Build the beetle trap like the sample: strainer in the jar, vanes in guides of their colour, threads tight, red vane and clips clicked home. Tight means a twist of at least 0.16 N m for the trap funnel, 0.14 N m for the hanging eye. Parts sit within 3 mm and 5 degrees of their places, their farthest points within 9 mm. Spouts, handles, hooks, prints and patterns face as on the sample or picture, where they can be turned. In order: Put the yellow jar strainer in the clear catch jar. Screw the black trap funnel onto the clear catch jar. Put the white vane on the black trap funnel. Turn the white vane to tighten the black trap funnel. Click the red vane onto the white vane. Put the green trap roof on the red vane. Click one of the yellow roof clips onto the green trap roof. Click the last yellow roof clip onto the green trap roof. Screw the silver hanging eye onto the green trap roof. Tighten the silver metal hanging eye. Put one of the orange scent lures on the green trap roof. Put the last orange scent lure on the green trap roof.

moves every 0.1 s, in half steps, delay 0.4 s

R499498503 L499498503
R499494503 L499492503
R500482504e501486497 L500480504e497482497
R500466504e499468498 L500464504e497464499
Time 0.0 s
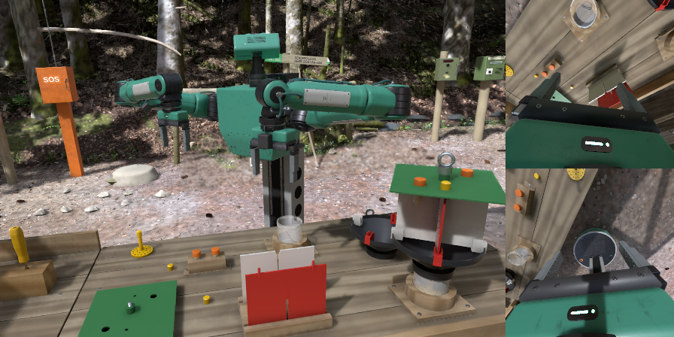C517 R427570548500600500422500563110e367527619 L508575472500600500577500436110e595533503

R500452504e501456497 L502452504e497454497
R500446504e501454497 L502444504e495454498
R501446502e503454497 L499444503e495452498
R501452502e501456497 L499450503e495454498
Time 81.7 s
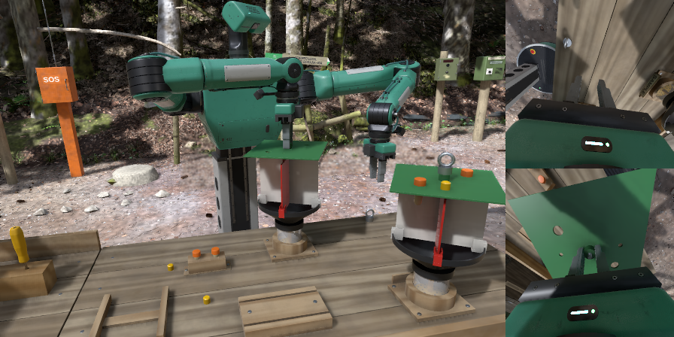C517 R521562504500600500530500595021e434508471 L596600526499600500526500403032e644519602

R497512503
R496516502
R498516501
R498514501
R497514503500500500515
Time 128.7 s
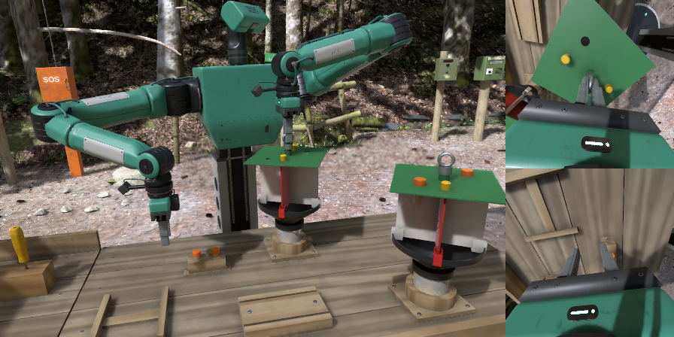C517 R434613462500600500483500598041e352536501 L520559505501600500486500599006e605485540

L503504503500590500500
L503506503500604500500e508534490
L502506504500610500500
L502506504500612500500
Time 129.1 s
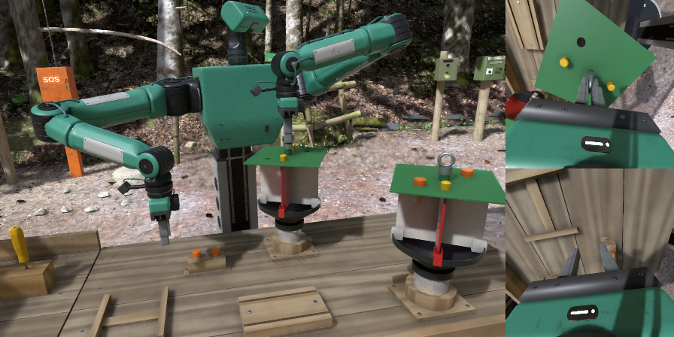C517 R434613462500600500483500598041e352536501 L520559505501600500505500600006e605486539

L502506504500612500500
L502506504502610499500e504530489
L502506504502610499500
L502506504500610500500
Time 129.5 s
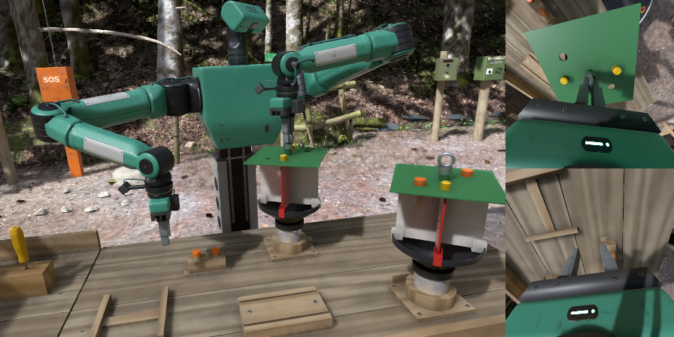C517 R434613462500600500483500598041e352536501 L520559505500600500573500568006e607492537

L502506504500610500500e502530490
L502506504502612499500
L502506504499612498500
L502506504500610500500
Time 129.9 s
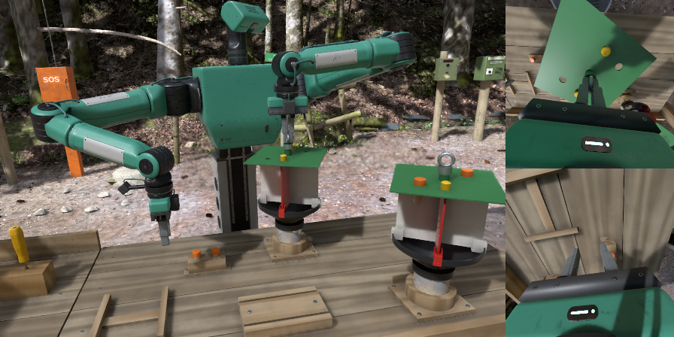C517 R434613462500600500483500598041e352536501 L520559505500600500600500493006e608498536

L503506503502610499500e501526493
L503506503500610500500
L502506504500612500500
L502506504499612498500
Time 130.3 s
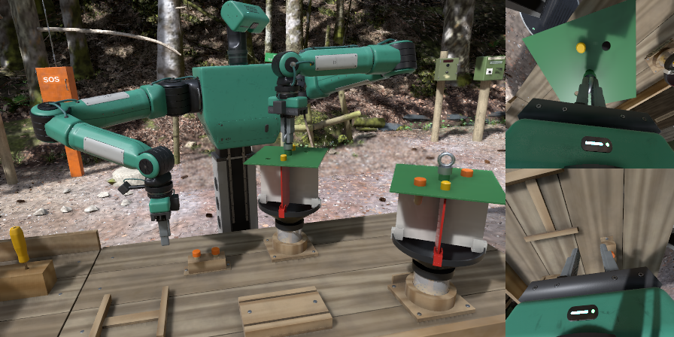C517 R434613462500600500483500598041e352536501 L520559505500600500562500422006e609504534

L502506504499612498500e497522493
L502506504500610500500
L503506503500610500500
L503506503499612498500e498522495
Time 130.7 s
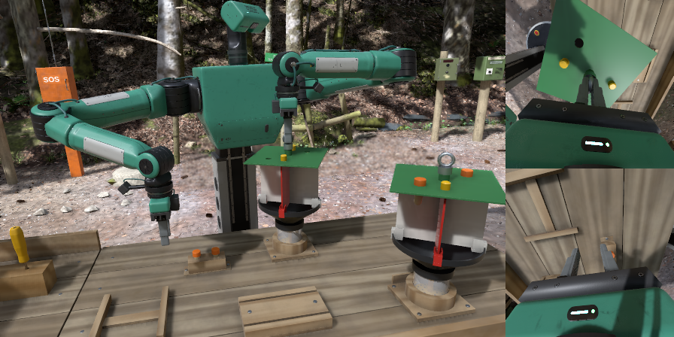C517 R434613462500600500483500598041e352536501 L520559505500600500485500401006e609510533

L502506504499612498500
L502506504500610500500
L503506503500610500500e498520496
L503506503500610500500
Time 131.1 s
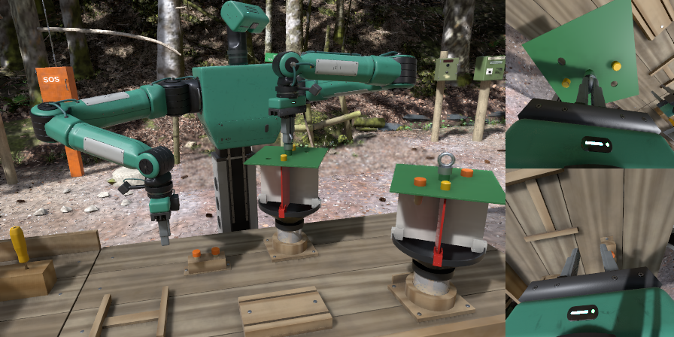C517 R434613462500600500483500598041e352536501 L520559505500600500417500444006e609514532

L502506504500612500500
L501506502499608498500
L501506502500592500500
L502506504500572500500e499514498
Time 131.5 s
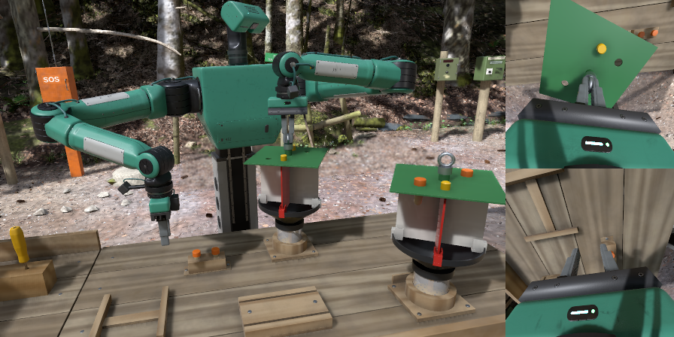C517 R434613462500600500483500598041e352536501 L521559505500600500403500523006e609518531

L502502504500542500500
L502500504500516500540
L502498504500502500540
L502498504500500500540
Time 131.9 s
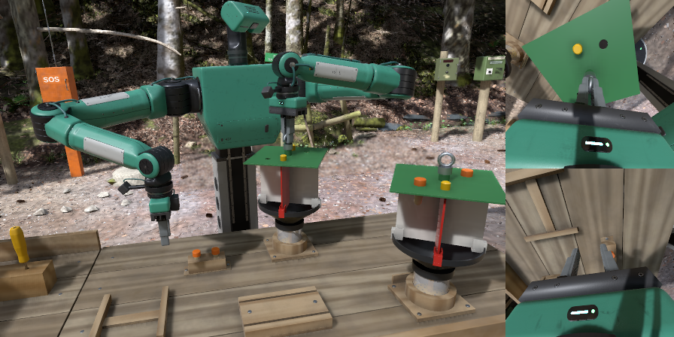C517 R434613462500600500483500598041e352536501 L520559505500600500443500582006e608522530

L502498504500500500522
hold
hold
L501500502500496500500
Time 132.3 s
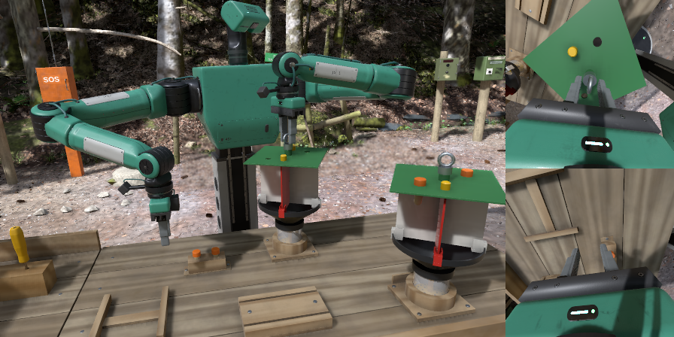C517 R434613462500600500483500598041e352536501 L520559505500600500453500588043e608522530

L501500502500474500500
L502500504500446500500
L502498504498418501500e504488505
L502498504498400501500
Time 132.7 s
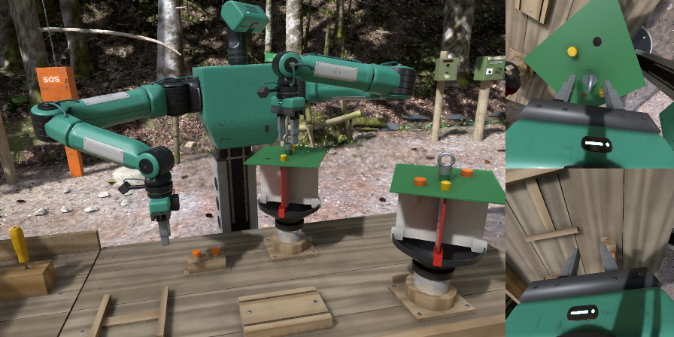C517 R434613462500600500483500598041e352536501 L521559505500600500453500588054e608522530

L502498504500390500500e502482504
L501498502500388500500
L501498502500388500500
L502500504500390500500e502478505
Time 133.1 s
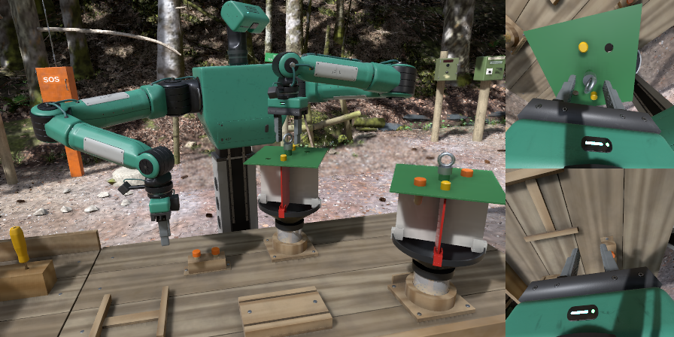C517 R434613462500600500483500598041e352536501 L520559505500600500418500557054e608521530

L502500504500388500500
L502498504500388500500
L501498502500390500500
L501498502499390498500e499480503
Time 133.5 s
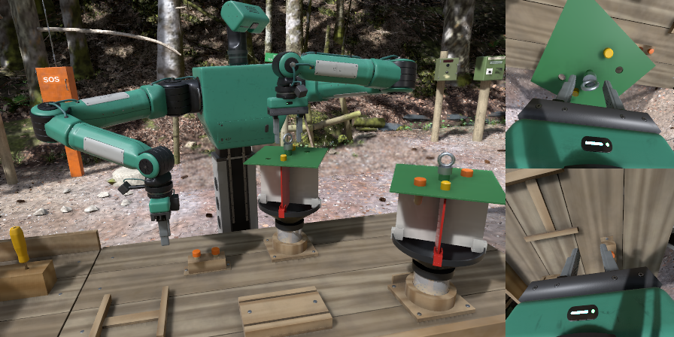C517 R434613462500600500483500598041e352536501 L520559505500600500403500476054e609517531

L502498504499388498500
L502498504498388501500e501474508
L502498504498388501500
L502498504500390500500
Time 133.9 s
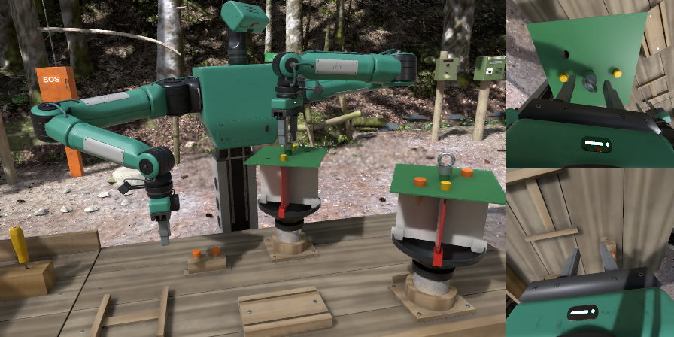C517 R434613462500600500483500598041e352536501 L520559505500600500453501412054e609513532

L501500502500388500500e500480504
L501498502500388500500
L502498504498390501500e499476507
L502498504498390501500
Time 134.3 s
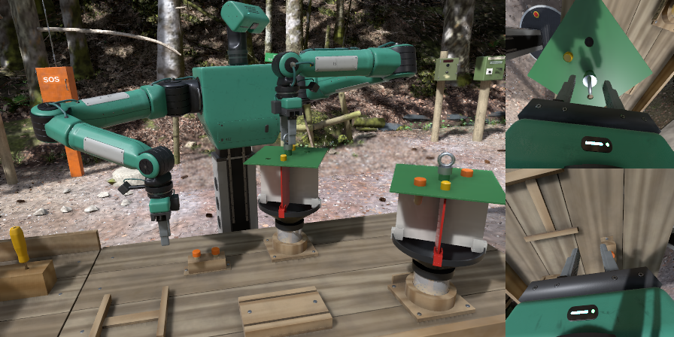C517 R434613462500600500483500598041e352536501 L521559505501600500535500406054e609507533

L502498504501388502500e497474508
L501498502501388502500
L501498502500390500500
L501498502498390501500e493470508
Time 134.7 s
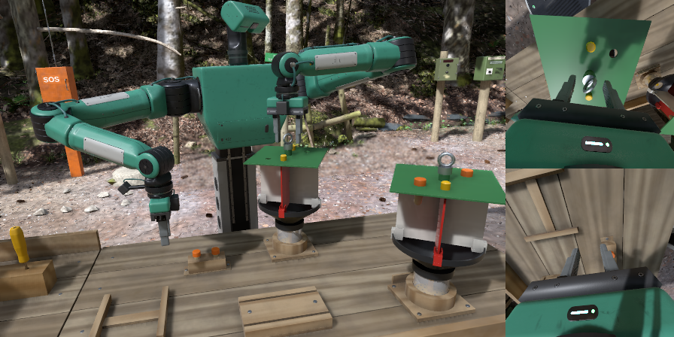C517 R434613462500600500483500598041e352536501 L520559505501600500593499463054e608502535

L502498504498388501500
L502498504500388500500
L502498504500390500500e491470509
L501500502500392500500
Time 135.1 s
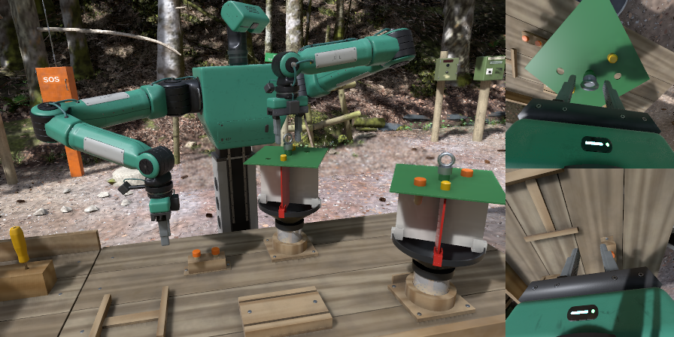C517 R434613462500600500483500598041e352536501 L520559505500600501589499545054e607496536

L502498504498410501500
L502498504498430501460
L502498504500462500460
L501498502500488500460
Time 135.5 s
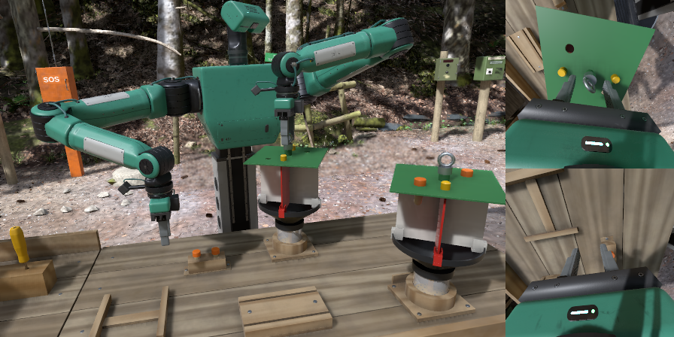C517 R434613462500600500483500598041e352536501 L521559505501600500526499596054e606489538

L501498502500498500472
hold
hold
hold
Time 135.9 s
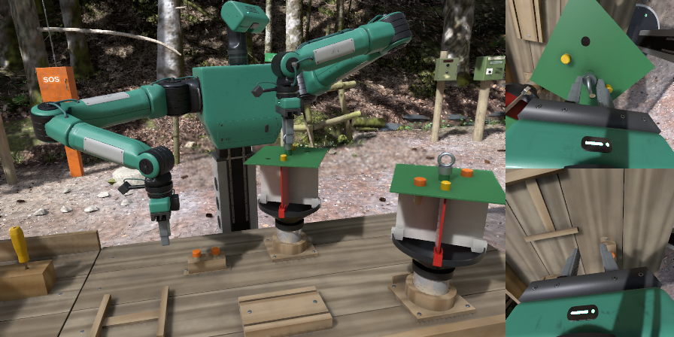C517 R434613462500600500483500598041e352536501 L520559505501600500484500599018e604485540

hold
L502502504500502500500
L502504504500510500500e502502499
L503506503500536500500e503510497
L503506503500566500500
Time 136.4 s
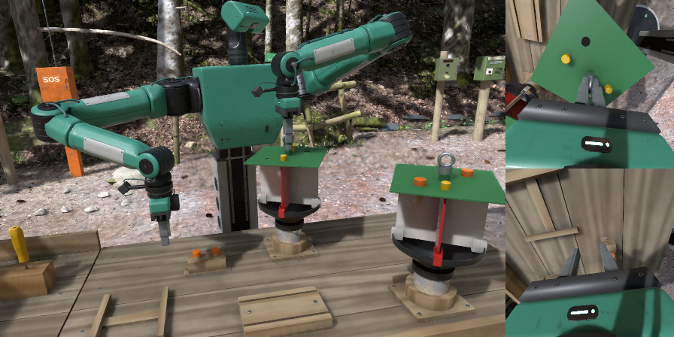C517 R434613462500600500483500598041e352536501 L520559505501600500484500599006e604484540

L503506503500590500500
L502506504500604500500
L502506504500610500500e508534488
L502506504500612500500
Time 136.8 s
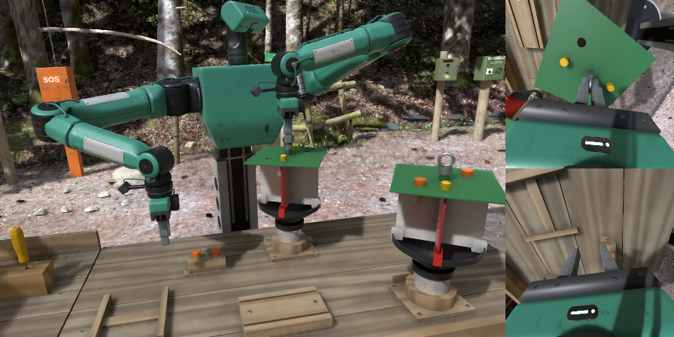C517 R434613462500600500483500598041e352536501 L520559505501600500502500600006e604485539

L502506504500612500500
L502506504500612500500e504534489
L502506504502610499500
L502506504502610499500
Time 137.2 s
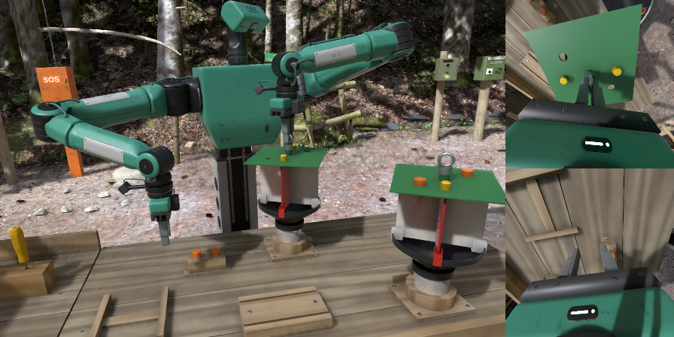C517 R434613462500600500483500598041e352536501 L520559505500600500571500570006e607491538

L502506504500612500500e505532491
L503506503500612500500
L502506504500612500500
L502506504500612500500e500530491
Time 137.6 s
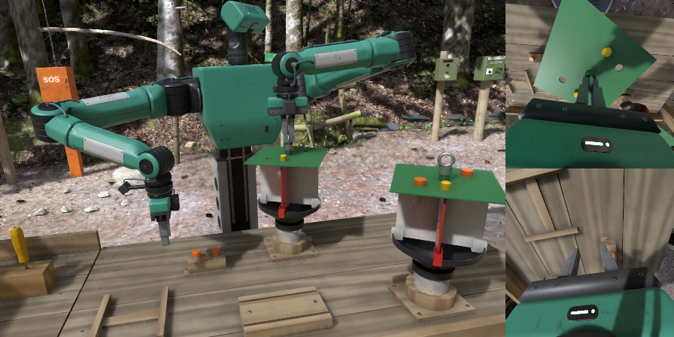C517 R434613462500600500483500598041e352536501 L520559505500600500600500495006e608498536

L502506504499612498500
L502506504499610498500
L502506504502612499500e499526492
L503506503502612499500
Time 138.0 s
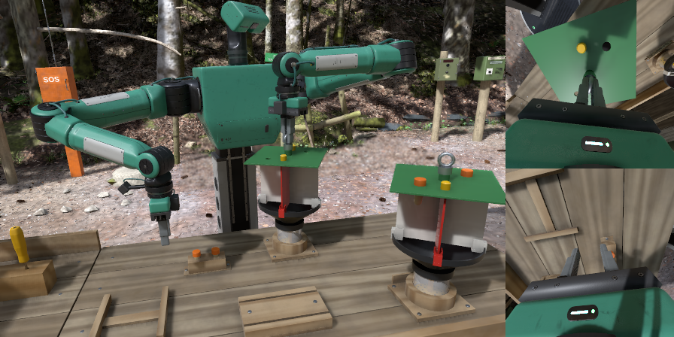C517 R434613462500600500483500598041e352536501 L520559505500600500563500423006e609504534

L502506504500612500500
L502506504500610500500e499526494
L502506504499612498500
L502506504500612500500
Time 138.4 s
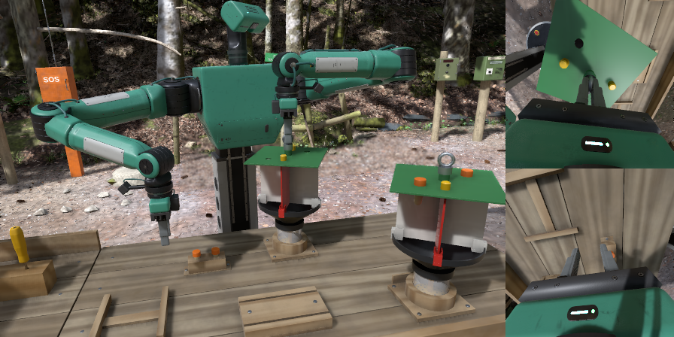C517 R434613462500600500483500598041e352536501 L520559505500600500486500401006e609509533

L502506504500610500500e498524495
L502506504500610500500
L502506504500612500500e498518496
L502506504500612500500
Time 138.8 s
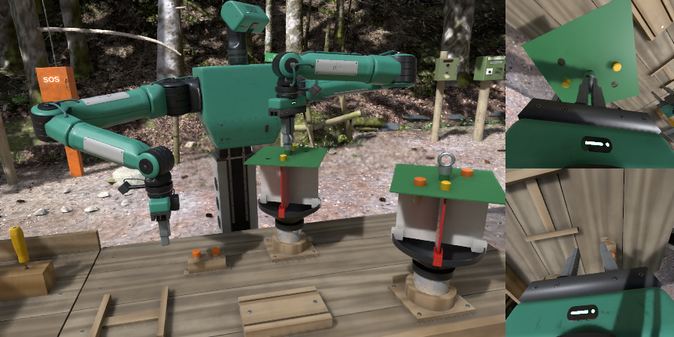C517 R434613462500600500483500598041e352536501 L520559505500600500417500444006e609514532

L502506504500612500500
L502506504500610500500
L502506504500594500500
L502506504500572500500e499512498
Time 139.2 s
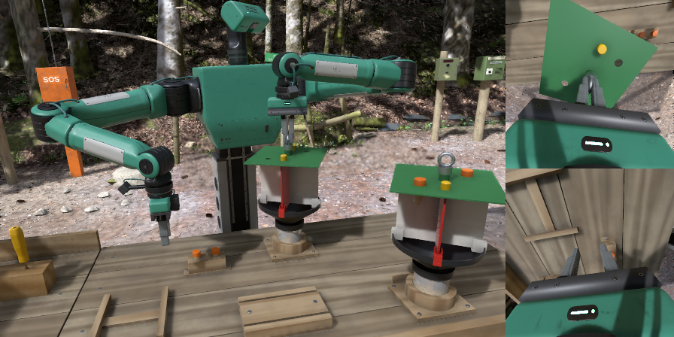C517 R434613462500600500483500598041e352536501 L520559505500600500403500522006e609517531

L502502504500540500500
L502500504500514500540
L502500504500504500540
L502498504500502500540
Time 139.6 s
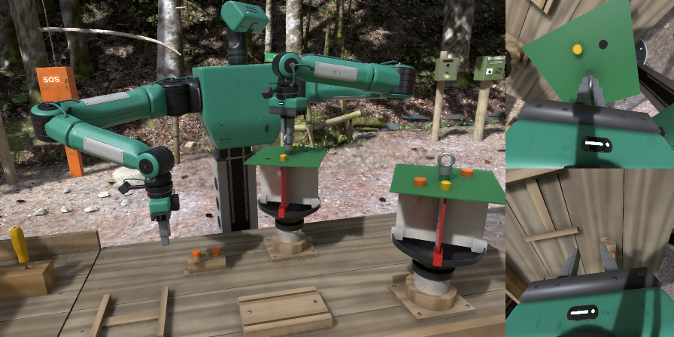C517 R434613462500600500483500598041e352536501 L520559505500600500443500582006e608521530

L502498504500500500524
hold
hold
L501498502500496500500
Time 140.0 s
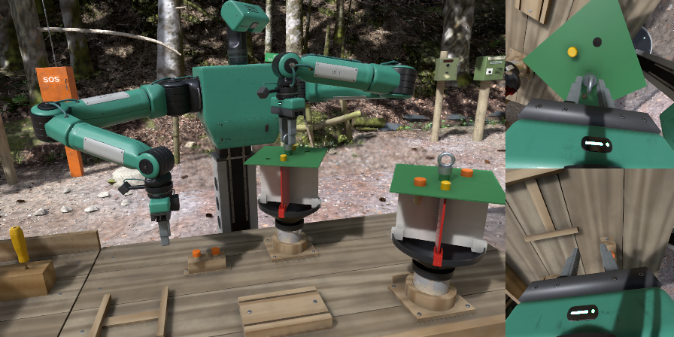C517 R434613462500600500483500598041e352535501 L520560505501600500453500588040e608522530

L502500504500474500500
L502500504500446500500
L502500504498418501500
L503498501498398501500e502480505
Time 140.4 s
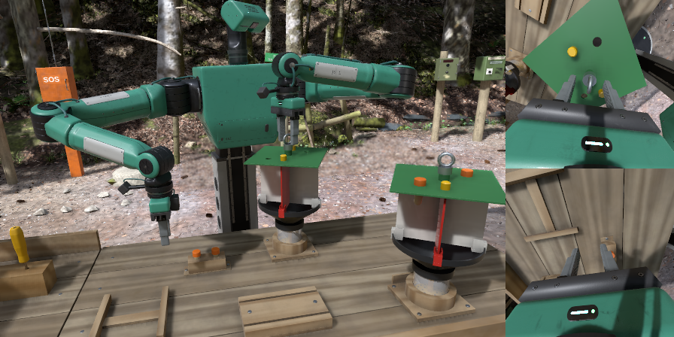C517 R434613462500600500483500598041e352535501 L520559505501600500453500588054e608521530

L502498504500392500500
L502498504500388500500
L501498502500388500500
L501498502500388500500e502476505
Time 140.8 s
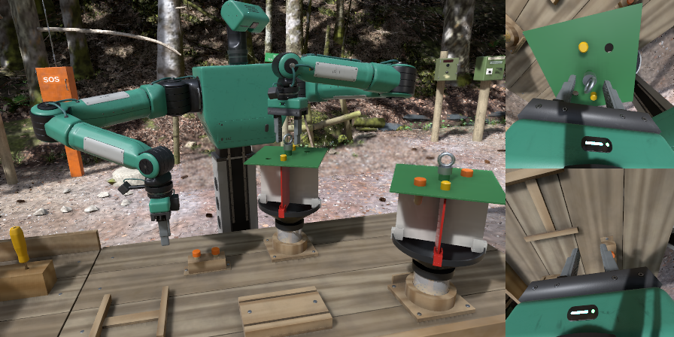C517 R434613462500600500483500598041e352535501 L520560505500600500418500557054e608521530

L502498504500390500500
L502498504499388498500
L502500504498388501500
L501500502498390501500e500480504
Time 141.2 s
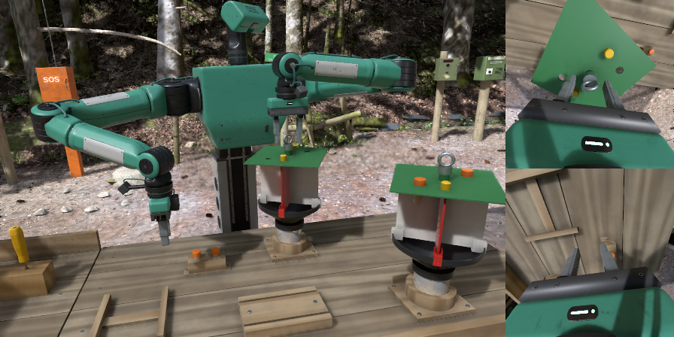C517 R434613462500600500483500598041e352536501 L520560505500600501403500476054e609517531

L501498502500388500500
L502496504500388500500
L502500504500390500500e498478505
L501498502500390500500
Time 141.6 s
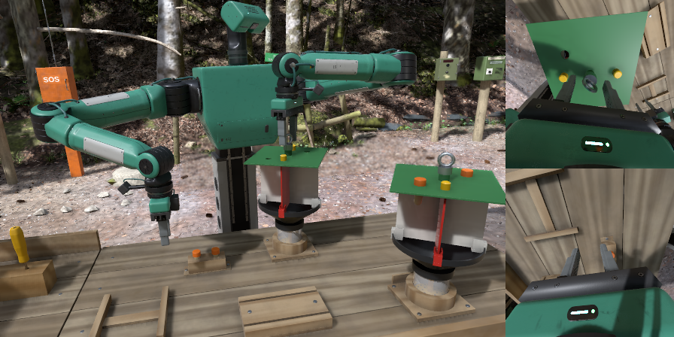C517 R434613462500600500483500598041e352536501 L521560505500600500453500412054e609512532

L502498504500388500500
L502498504498388501500e499476507
L502500504498390501500
L501498502500390500500e496474506
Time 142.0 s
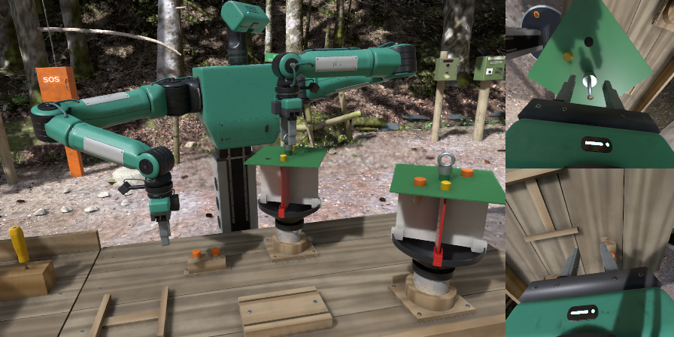C517 R434613462500600500483500598041e352536501 L521560505501600500534500406054e609507533

L502498504500388500500
L501498502498388501500
L502498504498388501500e495472509
L502498504501390502500
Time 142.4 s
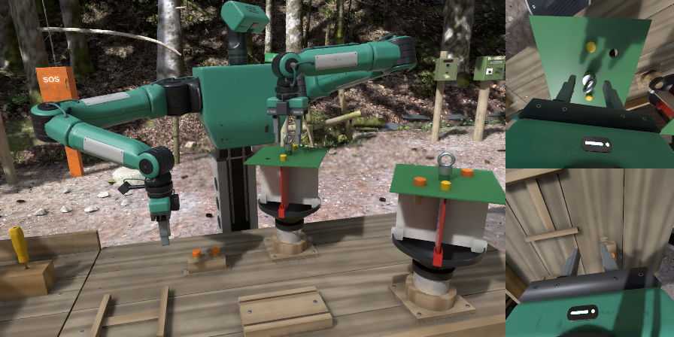C517 R434613462500600500483500598041e352536501 L521560505501600500593499463054e608501535

L502498504500390500500
L501498502500388500500e491468509
L501498502498388501500
L502498504498392501500
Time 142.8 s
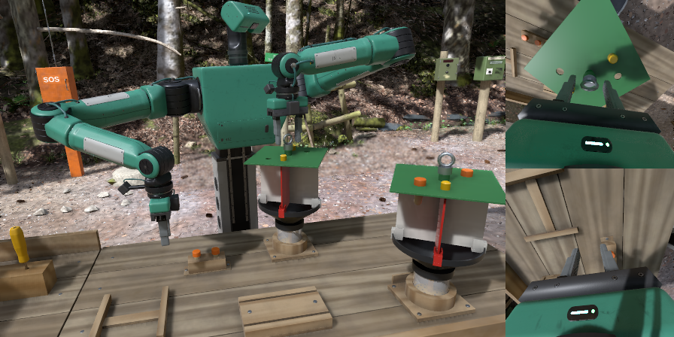C517 R434613462500600500483500598041e352536501 L521560505501600500589499545054e607495536

L502498504498408501500e491474509
L502498504500430500460
L502498504500462500460
L501500502500488500460
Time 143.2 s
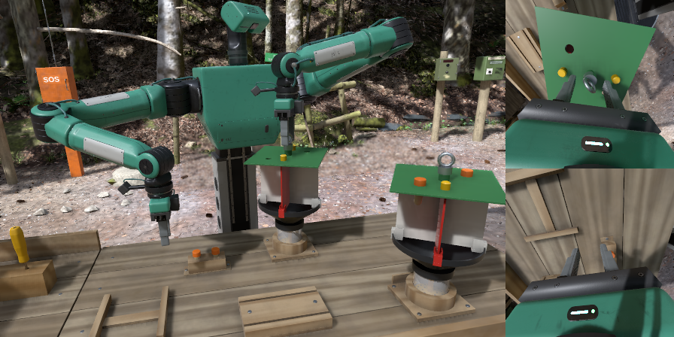C517 R434613462500600500483500598041e352536501 L520560505501600500526500597054e605488538

hold
hold
L502498504
hold
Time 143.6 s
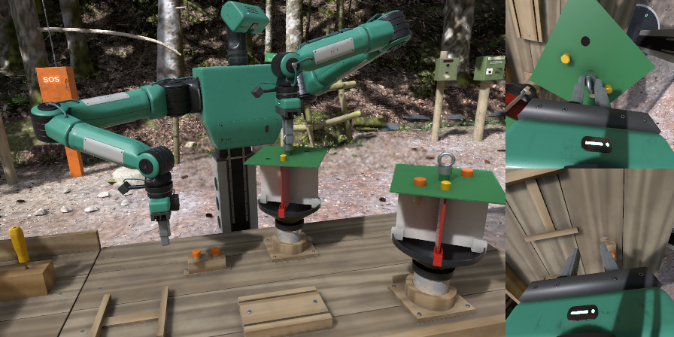C517 R434613462500600500483500598041e352536501 L521560505501600500483500599009e604483540

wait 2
L501502502500502500500
L501504502500510500500
L502504504500536500500
L502504504500566500500
L503504503500590500500e511530491
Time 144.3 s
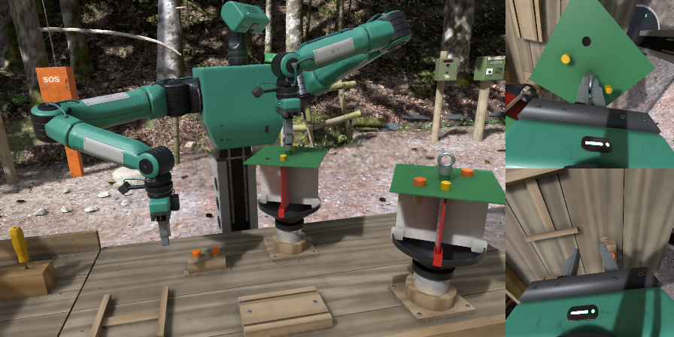C517 R434613462500600500483500598041e352536501 L521560505501600500484500599006e604484540

L503504503500602500500
L502504504500608500500
L502504504500610500500e508536488
L501504502500610500500
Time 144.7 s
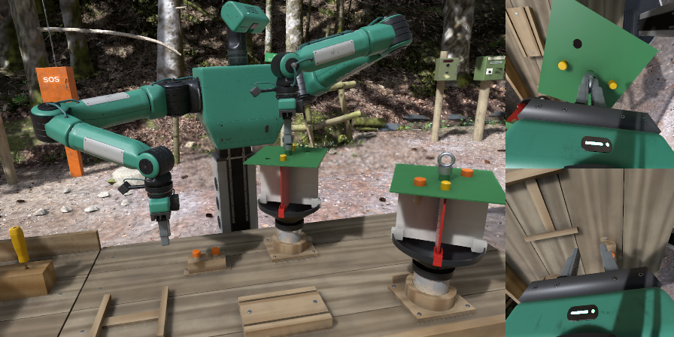C517 R434613462500600500483500598041e352536501 L520560505501600500518500598006e605486539

L502506504502610499500e504530489
L502506504502610499500
L502506504500610500500
L502506504500610500500e505530491
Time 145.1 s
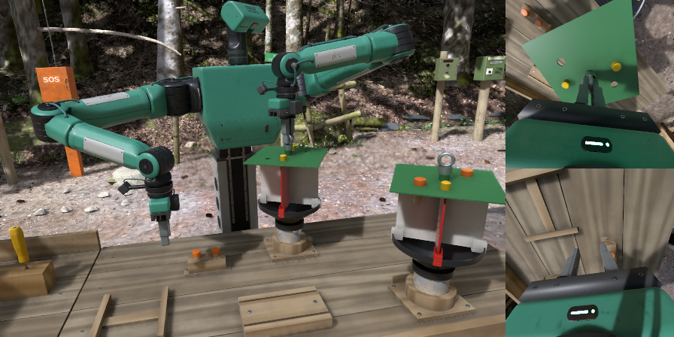C517 R434613462500600500483500598041e352536501 L521560505500600500584500555006e607493537

L502506504502610499500
L502506504502608499500
L502506504500610500500
L503506503500610500500e499524494
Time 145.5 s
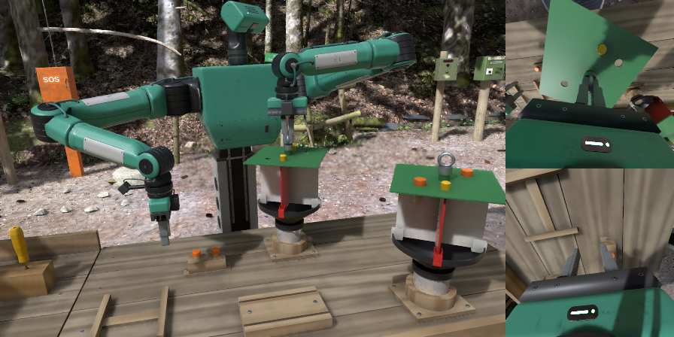C517 R434613462500600500483500598041e352536501 L520560505500600500597500476006e608499535

L503506503502610499500
L502506504500610500500
L502506504499606498500
L502506504499592498500
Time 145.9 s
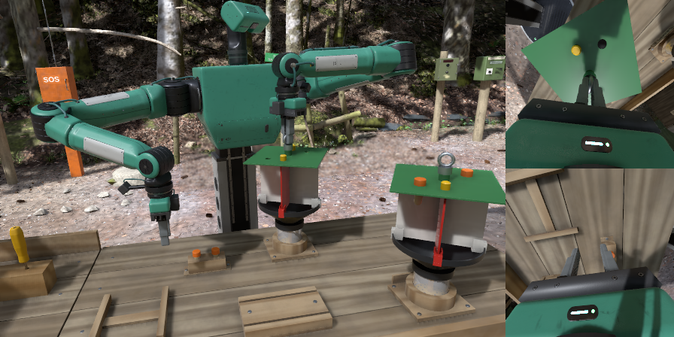C517 R434613462500600500483500598041e352536501 L520560505500600500549500413006e609505534

L502504504500574500500e498514496
L503502503500542500500
L503498503500514500540
L502498504499502498540
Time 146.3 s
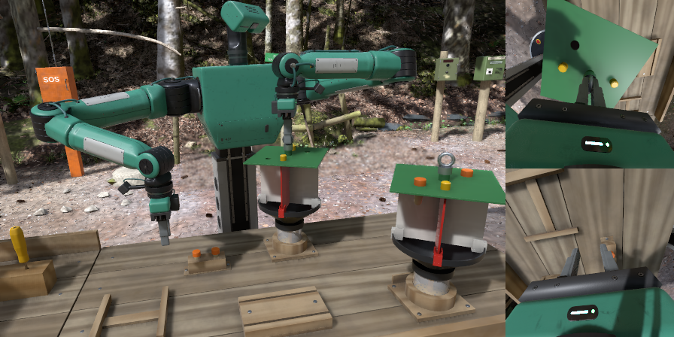C517 R434613462500600500483500598041e352536501 L520560505500600500473500404006e609510533

L502498504499500498540
L500498504500500500522
hold
hold
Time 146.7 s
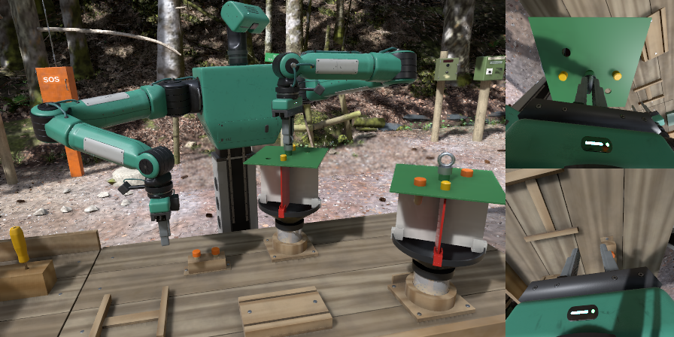C517 R434613462500600500483500598041e352536501 L521560505500600500449500414021e609511533

L503500501500496500500
L501500502500474500500
L502500504500446500500
L502498504498416501500
L502498504498394501500e501478506
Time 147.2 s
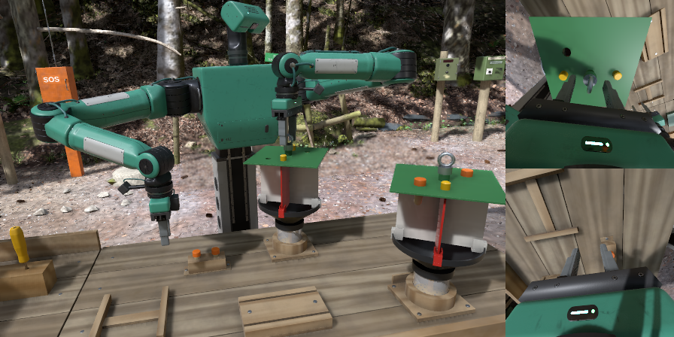C517 R434613462500600500483500598041e352536501 L520560505501600500449501414054e609511532

L502498504500386500500
L501498502500384500500e498474505
L501500502500382500500
L501498502500382500500e499474507
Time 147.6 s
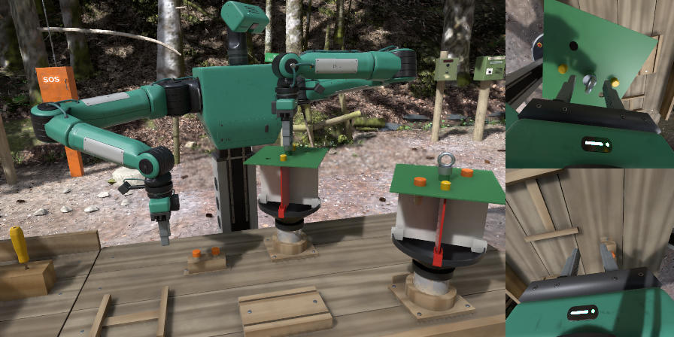C517 R434613462500600500483500598041e352536501 L520560505500600500486500401054e609509533

L502498504500382500500
L502498504498382501500
L502498504498382501500e497472508
L502498504500384500500
